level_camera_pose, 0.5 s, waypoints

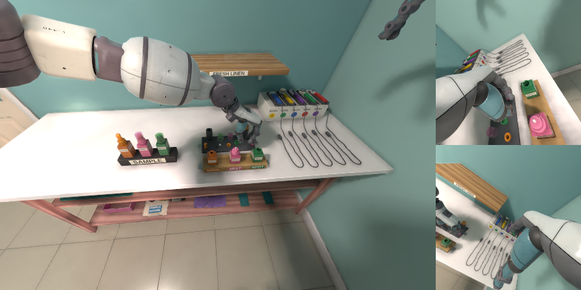R 422 54 371, 0 100 0, -10 0 100, 119, tips 21 -14 152, 30 130 154, 6 130 155. L 120 427 459, 0 100 -1, -95 0 -32, 13, tips 21 -41 153, 33 -75 155, 9 -75 155. Base. Head -5 45. Camera 517, 0 71 70, 100 0 0
R606513343500600500490500600119t500500500i500500500m500500500 L530607365500600499405500468013t500500500i500500500m500500500 B500500500 E500500

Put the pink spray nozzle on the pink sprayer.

R606514343500600500490500600119 L541617375500600500405500469014i500499500
